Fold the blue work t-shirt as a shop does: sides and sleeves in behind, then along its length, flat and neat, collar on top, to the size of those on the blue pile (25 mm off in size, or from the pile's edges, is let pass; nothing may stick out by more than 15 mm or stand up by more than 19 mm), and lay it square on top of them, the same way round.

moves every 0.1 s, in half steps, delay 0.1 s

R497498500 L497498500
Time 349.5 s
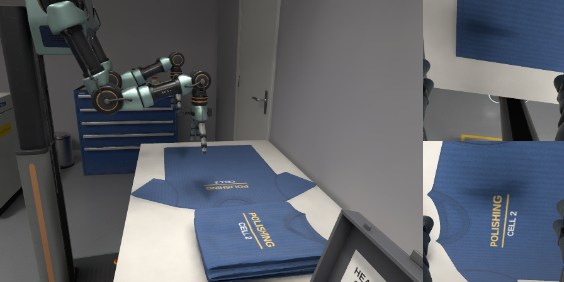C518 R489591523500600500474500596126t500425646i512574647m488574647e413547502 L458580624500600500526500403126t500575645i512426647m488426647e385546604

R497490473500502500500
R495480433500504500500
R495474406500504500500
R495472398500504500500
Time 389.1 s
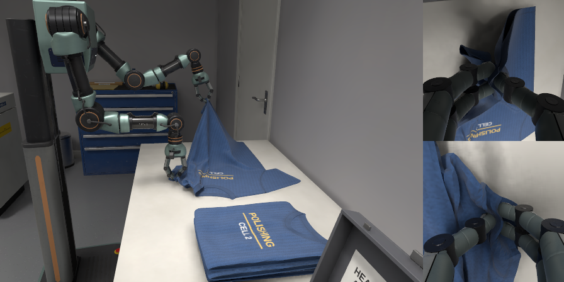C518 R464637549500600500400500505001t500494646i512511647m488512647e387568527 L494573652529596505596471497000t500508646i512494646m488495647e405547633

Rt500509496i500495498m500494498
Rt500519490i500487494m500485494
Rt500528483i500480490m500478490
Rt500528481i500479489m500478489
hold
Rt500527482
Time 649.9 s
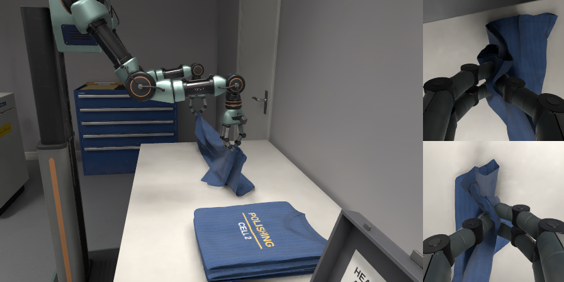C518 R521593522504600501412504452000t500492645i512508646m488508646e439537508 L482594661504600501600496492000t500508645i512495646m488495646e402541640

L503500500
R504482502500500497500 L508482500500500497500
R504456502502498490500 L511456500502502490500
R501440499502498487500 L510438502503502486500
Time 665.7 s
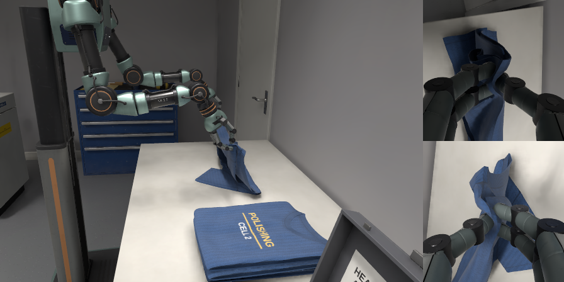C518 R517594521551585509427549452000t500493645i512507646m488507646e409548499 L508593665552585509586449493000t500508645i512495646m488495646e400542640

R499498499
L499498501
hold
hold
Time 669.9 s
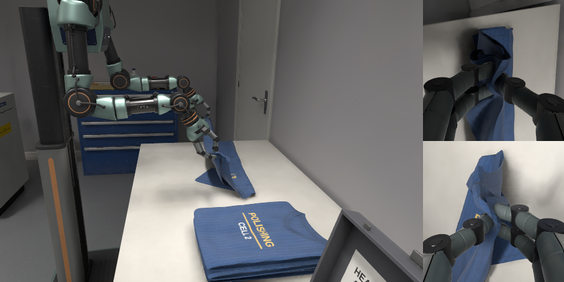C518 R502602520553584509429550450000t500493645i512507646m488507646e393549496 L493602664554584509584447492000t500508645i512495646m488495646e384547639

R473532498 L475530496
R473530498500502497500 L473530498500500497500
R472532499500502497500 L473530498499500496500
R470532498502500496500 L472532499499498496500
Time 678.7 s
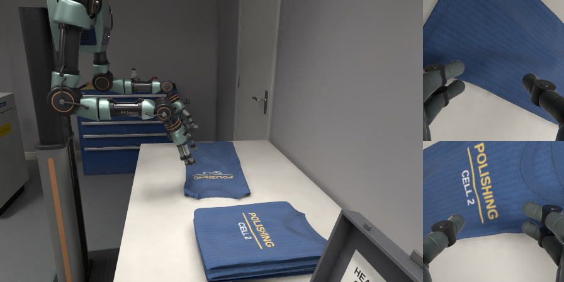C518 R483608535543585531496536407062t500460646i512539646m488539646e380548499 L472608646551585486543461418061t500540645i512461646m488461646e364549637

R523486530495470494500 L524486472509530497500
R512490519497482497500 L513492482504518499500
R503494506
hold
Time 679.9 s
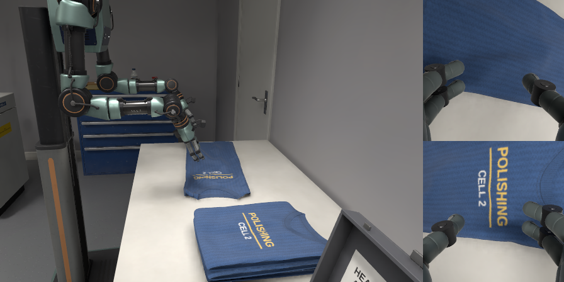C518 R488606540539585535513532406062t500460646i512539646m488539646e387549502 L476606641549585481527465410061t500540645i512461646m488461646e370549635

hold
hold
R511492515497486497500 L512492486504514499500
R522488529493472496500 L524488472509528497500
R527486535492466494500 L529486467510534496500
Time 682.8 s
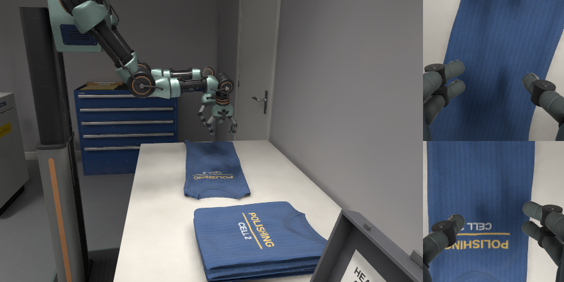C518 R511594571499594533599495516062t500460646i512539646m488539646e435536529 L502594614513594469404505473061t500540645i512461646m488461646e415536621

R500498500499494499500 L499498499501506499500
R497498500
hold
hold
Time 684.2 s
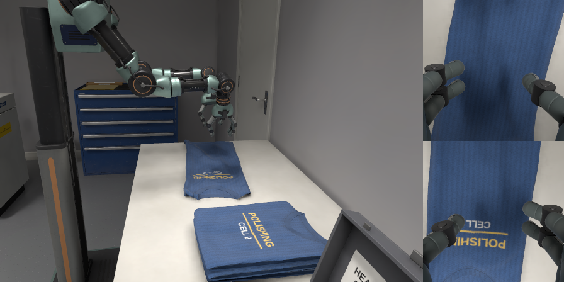C518 R510595571498595532598495520062t500460646i512539646m488539646e432535532 L501594613511595470402505480061t500540645i512461646m488461646e414535623

B479538481
B475546477
B473552474
B471556472
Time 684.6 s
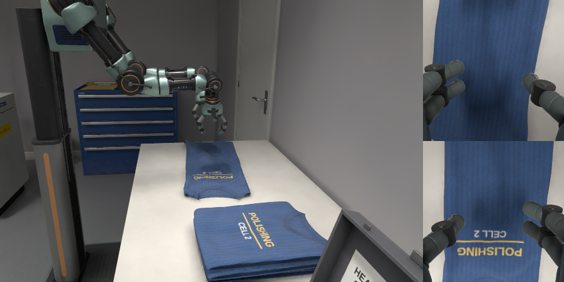C518 R499594578500595532599495515062t500460646i512539646m488539646e420535541 L492594620510595469401505485061t500540645i512461646m488461646e406535633

B471556472
B470557471
B471556472
B474550475
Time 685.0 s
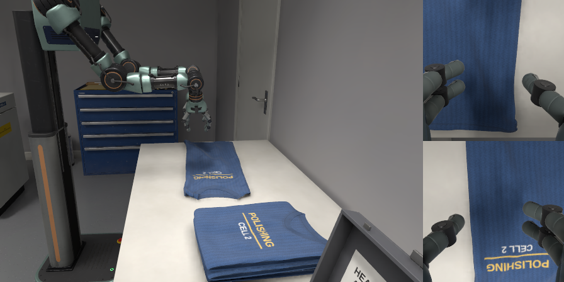C518 R482594588503595532600495506062t500460646i512539646m488539646e401535557 L479594630507595469400505493061t500540645i512461646m488461646e395535650

B477544478
B480537481
B484529485
B490518491
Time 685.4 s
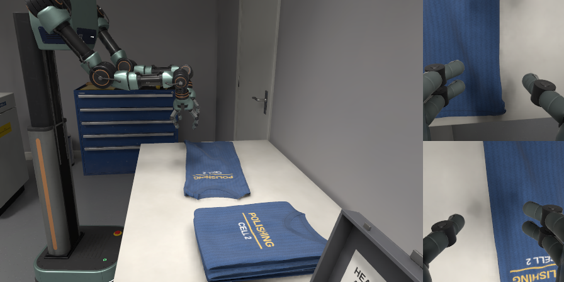C518 R469594598505595531600495499062t500460646i512539646m488539646e387535573 L469594641505595468400505500061t500540645i512461646m488461646e387535666

B495508495
B498505496
B499510491
B497519483
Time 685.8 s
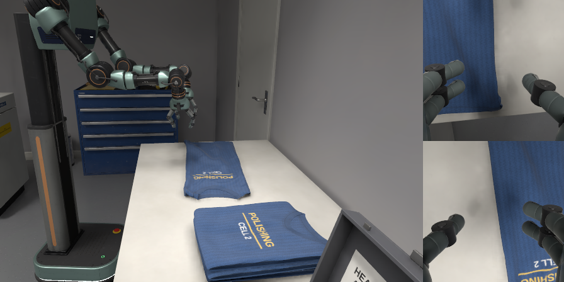C518 R466594600506595531600495497062t500460646i512539646m488539646e383535576 L467594643504595468400505503061t500540645i512461646m488461646e385535670

B495528476
L493498512500500500500 B494537469
B493546462
L498498507 B493551457
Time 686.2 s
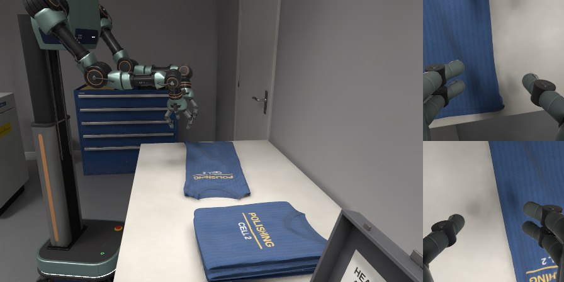C518 R462594600508595531599495490062t500460646i512539646m488539646e377535584 L467594643502595468401505510061t500540645i512461646m488461646e387535677

L501498501 B492556452
B492560449
B492564445
B492566443
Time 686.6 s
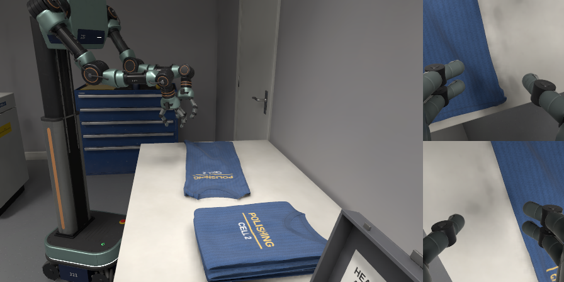C518 R455594605513595529597495476062t500460646i512539646m488539646e369535601 L466594647497595469403505524061t500540645i512461646m488461646e392535691

B491568442
B491569442
B492566444
B492564445
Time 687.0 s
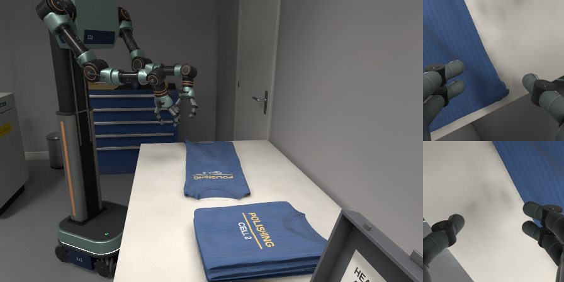C518 R448594612518595527591495459062t500460646i512539646m488539646e362535623 L465594651492595469409505541061t500540645i512461646m488461646e400535708

B492559449
B492556452
B493549458
B494542463
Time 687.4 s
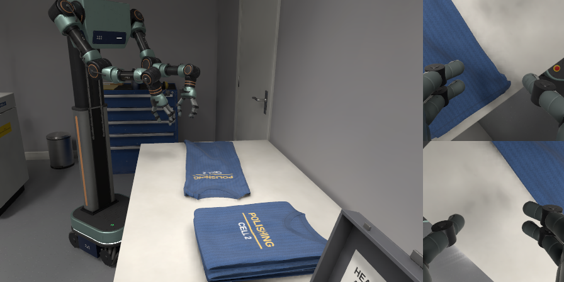C518 R443594619521595523583495445062t500460646i512539646m488539646e359535643 L466594655487595471416505555061t500540645i512461646m488461646e411535721

B495535469
B496526478
B497518485
B498509492
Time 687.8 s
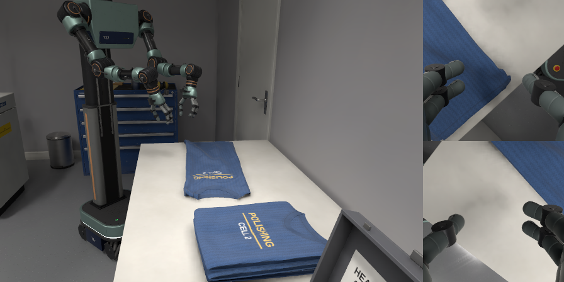C518 R440594624523595521578495437062t500460646i512539646m488539646e359535655 L467594658484595472422505562061t500540645i512461646m488461646e418535728

B500505496
B503507494
B507514488
B511522482
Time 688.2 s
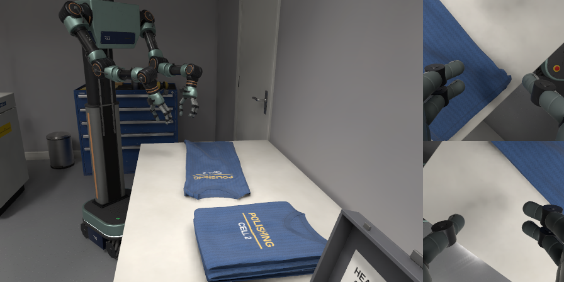C518 R439594624524595521576495435062t500460646i512539646m488539646e361535658 L467594656484595473424505564061t500540645i512461646m488461646e421535729

B515530477
B518537471
B521543466
B524548461
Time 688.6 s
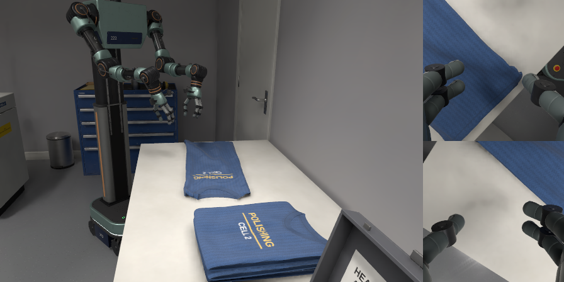C518 R445594623526595519571495430062t500460646i512539646m488539646e370535664 L475594653481595474429505570061t500540645i512461646m488461646e437535729

B527552457
B529555454
B531558452
B531560451
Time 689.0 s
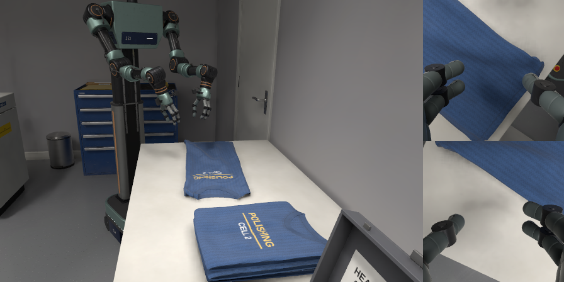C518 R454594620528595515561495421062t500460646i512539646m488539646e386535670 L487594646478595477439505579061t500540645i512461646m488461646e461535726

B531561450
B532562449
B533563448
B532560450
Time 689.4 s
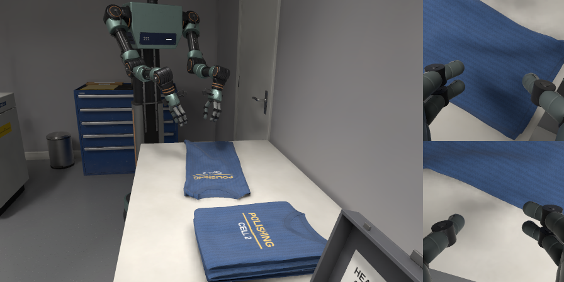C518 R462594616530595511550495413062t500460646i512539646m488539646e399535674 L500594637475595480450505586061t500540645i512461646m488461646e480535721

B531559451
B529556454
B526551458
B523546462
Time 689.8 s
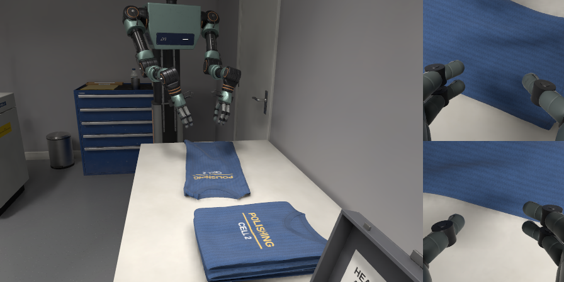C518 R471594609531595507536495407062t500460646i512539646m488539646e417535677 L511594625472595484463505593061t500540645i512461646m488461646e504535711

B521542465
B518536470
B514529476
B511522482
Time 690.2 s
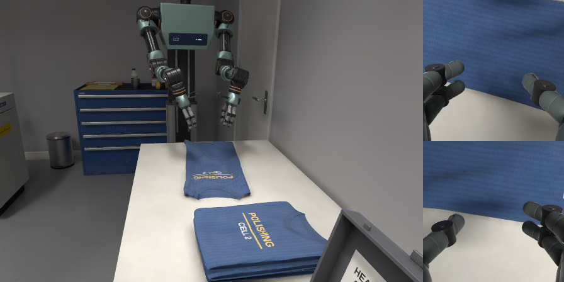C518 R477594604531595503525495403062t500460646i512539646m488539646e432535678 L518594615471595487474505597061t500540645i512461646m488461646e522535701

B508515488
B504507494
hold
hold
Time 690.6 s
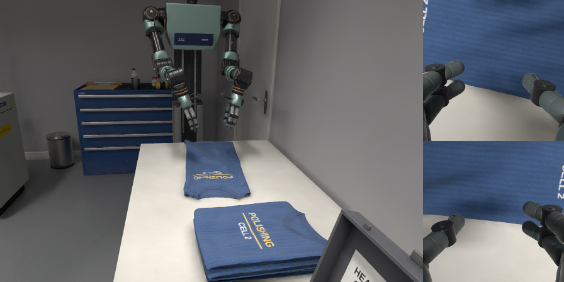C518 R478594602531595502522495403062t500460646i512539646m488539646e435535677 L520594612470595488477505597061t500540645i512461646m488461646e525535698

hold
R500498503
hold
hold
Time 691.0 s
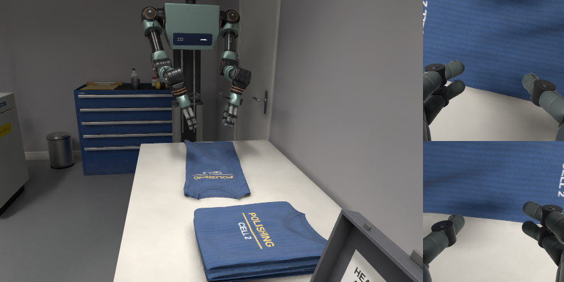C518 R477594602532595502522495403062t500460646i512539646m488539646e434535677 L519594612471595488477505597061t500540645i512461646m488461646e525535698

hold
hold
hold
hold
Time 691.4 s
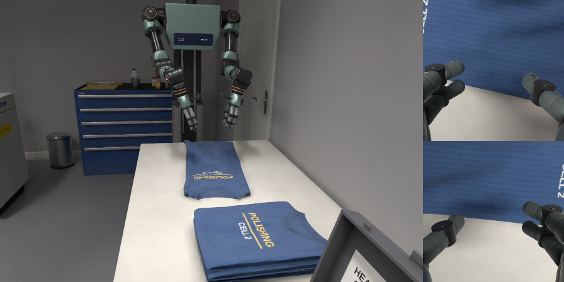C518 R478594602532595502522495403062t500460646i512539646m488539646e434535677 L520594612470595488477505597061t500540645i512461646m488461646e525535698

hold
B501501499
B502503497
B503504496
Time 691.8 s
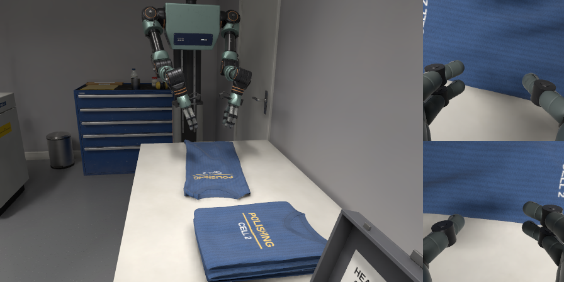C518 R478594602532595502522495403062t500460646i512539646m488539646e435535677 L519594612471595488478505597061t500540645i512461646m488461646e526535697

L501498501 B503504496
B504505495
B505506494
B505507494
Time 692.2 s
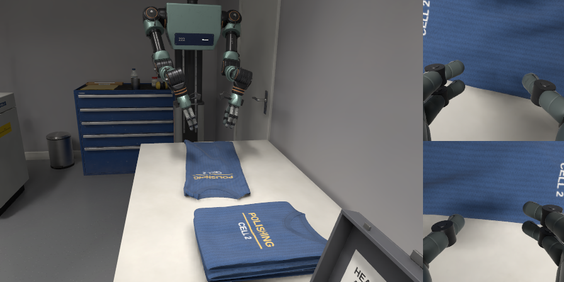C518 R478594601532595502521495402062t500460646i512539646m488539646e436535677 L520594610470595489479505598061t500540645i512461646m488461646e527535696

B505507493
B506508493
B506508492
B506508492
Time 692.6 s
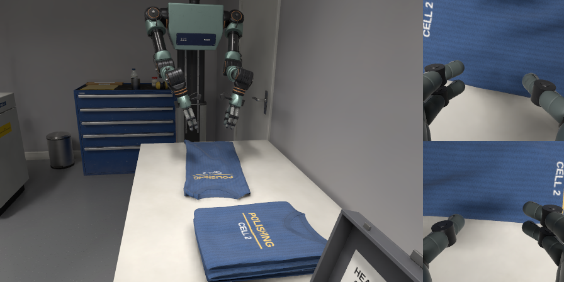C518 R479594599532595501519495402062t500460646i512539646m488539646e438535676 L521594607470595489481505598061t500540645i512461646m488461646e529535693

B506508492
B507508492
B506508492
B506508492
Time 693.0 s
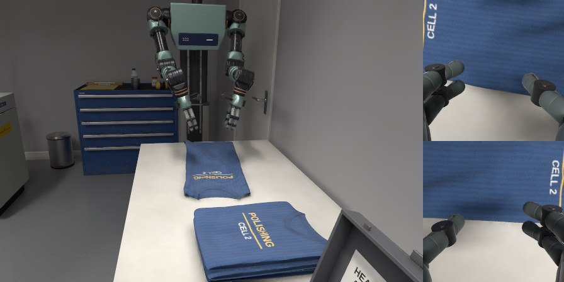C518 R479594597532595500516495402062t500460646i512539646m488539646e440535674 L521594604470595490483505598061t500540645i512461646m488461646e532535690

B506508493
B506507493
B505507494
B504506495
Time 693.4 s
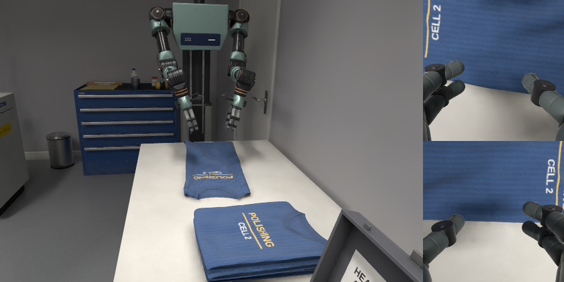C518 R479594595532595499514495401062t500460646i512539646m488539646e442535673 L522594601470595491485505599061t500540645i512461646m488461646e535535686

B504505495
B503504495
B503503496
B502503498
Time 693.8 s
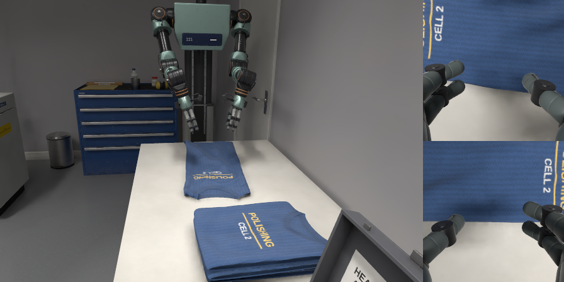C518 R480594594532595499513495401062t500460646i512539646m488539646e444535673 L522594599469595491487505599061t500540645i512461646m488461646e536535684

hold
hold
hold
hold
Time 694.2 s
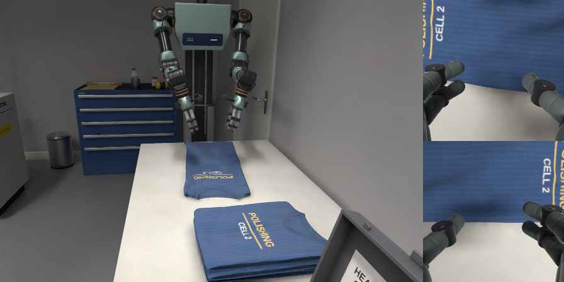C518 R480594593532595499512495401062t500460646i512539646m488539646e445535672 L523594598469595491487505599061t500540645i512461646m488461646e537535684

hold
hold
hold
hold
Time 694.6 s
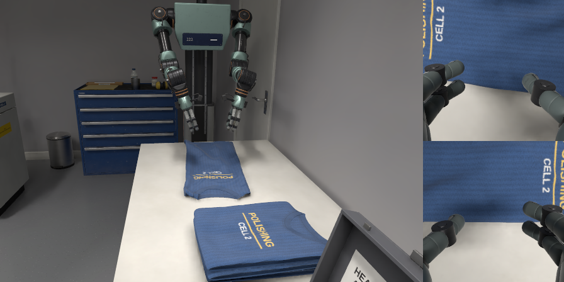C518 R480594593532595499512495401062t500460646i512539646m488539646e444535672 L522594598469595491487505599061t500540645i512461646m488461646e537535684

hold
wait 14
R500506503e499506496 L500506503e502506496
R500520503e499520496 L500520503e502520496
R500536503e499534496 L500536503e502534496
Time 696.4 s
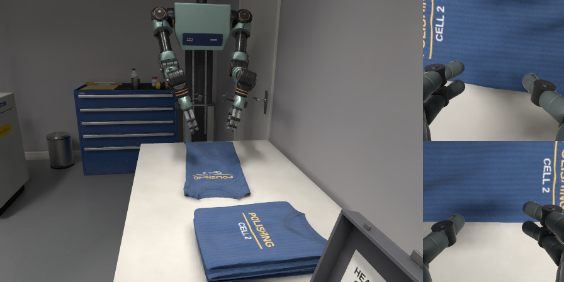C518 R480595593532595499512495401062t500460646i512539646m488539646e444536672 L522595599469595491487505599061t500540645i512461646m488461646e537536684

R499546501e499540496 L501546501e502540496
R499552501e497540494 L500552500e503540494
R500544503e499538496 L499544501e502538496
R500536503e500536497 L498536504e500538497
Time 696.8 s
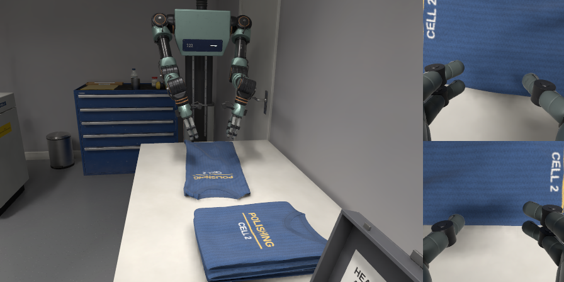C518 R480607593532595499512495401062t500460646i512539646m488539646e444547672 L522606598469595491487505599061t500540645i512461646m488461646e537546683

R500534503e500536494 L498534504e500538497
R500538503e500538494 L500540503e502538496
R500538503e500538494 L500538503e502538496
R500540503e499538496 L501538501e502538496
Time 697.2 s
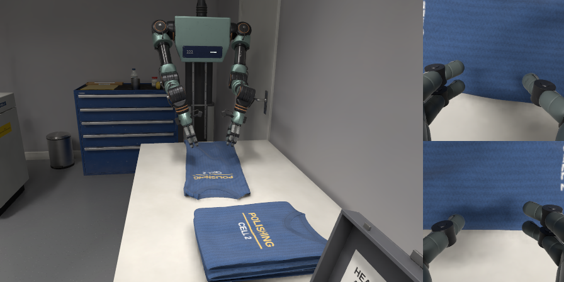C518 R480614593532595499512495401062t500460646i512539646m488539646e444553672 L522614599469595491487505599061t500540645i512461646m488461646e537553683

R500538503e499538496 L500538503e502538496
R500532503e500538497 L500534503e502538496
R500520503e502534496 L500520503e500534497
hold
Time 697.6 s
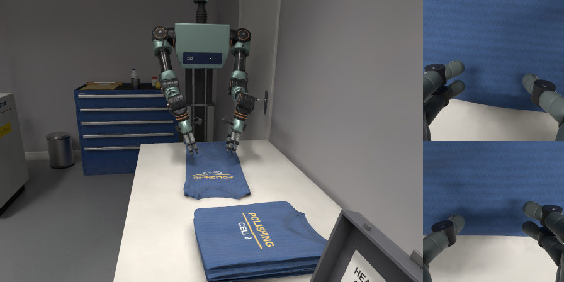C518 R480622593532595499512495401062t500460646i512539646m488539646e444562672 L523622599469595491487505599061t500540645i512461646m488461646e537562684

hold
hold
hold
hold
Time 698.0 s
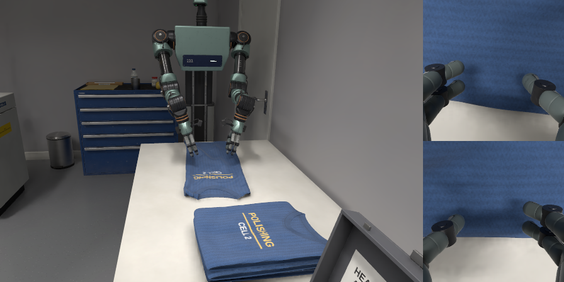C518 R480624593532595499512495401062t500460646i512539646m488539646e445565672 L522623599469595491487505599061t500540645i512461646m488461646e537564684

R514510498500502500500 L493512493500502500500
R530522497500506500500 L486524485500506500500
R533526497500506500500 L485526481500506500500
R527526497500506500500 L488524484500506500500
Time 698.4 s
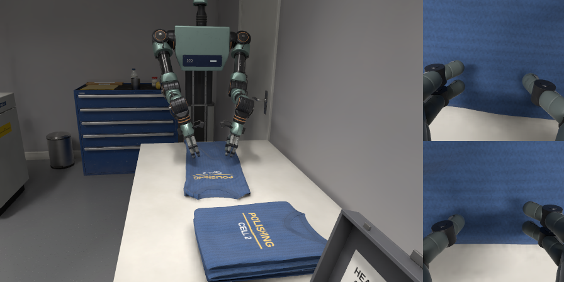C518 R483626593532595498510495401062t500460646i512539646m488539646e446564671 L521626597469595492489505599061t500540645i512461646m488461646e537562681

R520522501500506500500 L490522490500506500500
R513520502500506500500 L493518496497506500500
R506516503 L497516500497504500500
R500514503 L500516503
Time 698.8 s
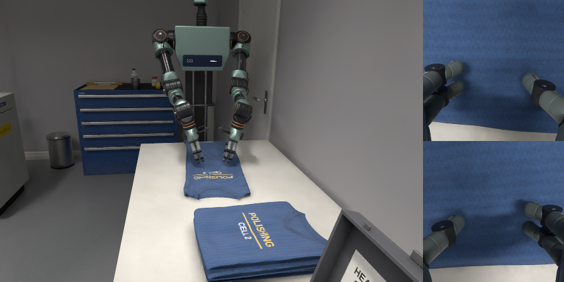C518 R488632592531595497506495400062t500460646i512539646m488539646e448562669 L519632594469595493494505600061t500540645i512461646m488461646e537558675

R500514503 L500514503
R499514501 L499512501
R499512501 L500510503
R499508501 L501508501
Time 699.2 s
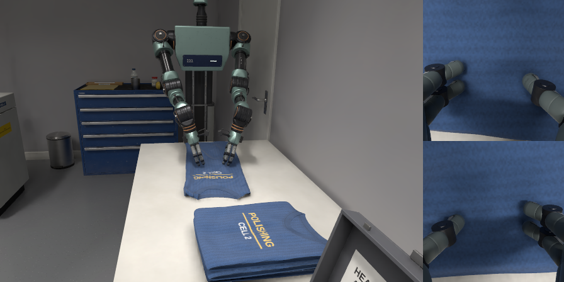C518 R488635592532595497506495400062t500460646i512539646m488539646e448561669 L519635594469595493495505600061t500540645i512461646m488461646e538557674

L500504503
R498504504
Lm500500501
Lm500500501
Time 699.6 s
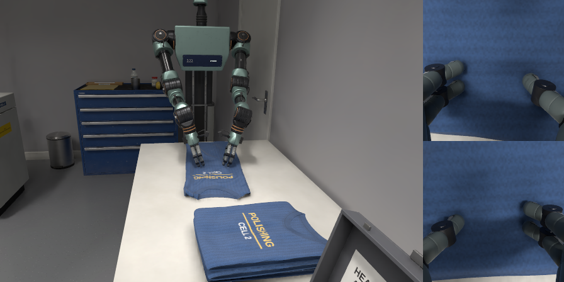C518 R488636592532595497506495400062t500460646i512539646m488539646e448561668 L519636594469595493495505600061t500540645i512461646m488461646e538556673

Rm500500501
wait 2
Rt500504500i500496500m500496500 L500504503t500496500i500504500m500504500
Rt500505500i500495500m500495500 Lt500495500i500505500m500505500
Ri500495500 Li500505500m500505500
Rt500505500i500495500m500495500 Lt500495500i500505500m500505500
